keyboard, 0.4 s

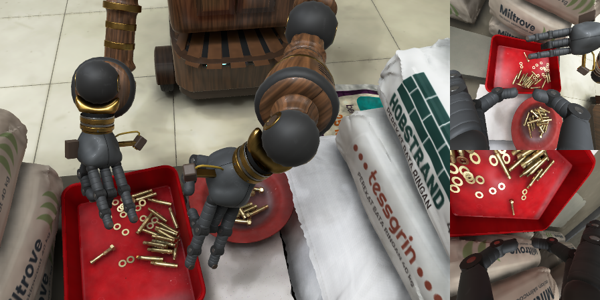R -248 720 460, -9 82 -56, 64 -38 -67, 20, tips 0 -20 129, 23 101 131, 0 18 130, -23 99 132. L -65 628 402, -64 77 5, -20 -23 95, 22, tips 0 21 129, 23 -102 130, 0 -19 131, -23 -102 130. Camera 992, 0 77 64, 100 1 0

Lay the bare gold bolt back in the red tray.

esc
